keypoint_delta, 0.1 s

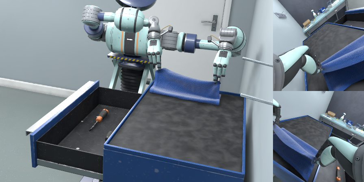R 137 515 1581, 21 98 -5, -20 0 -98, 0, tips 17 37 124, 18 53 125, 7 45 63, -10 43 55. L 388 520 1457, 0 100 -1, 34 1 94, 0, tips 16 -39 124, 17 -55 126, 7 -45 63, -10 -43 56. Camera 779, 2 38 93, 100 -6 0

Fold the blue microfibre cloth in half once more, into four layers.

R501503502501500500501500500t500516494i501486494r500499501 L501503502500501500500501500t501485494i502515494m500500501r500501500
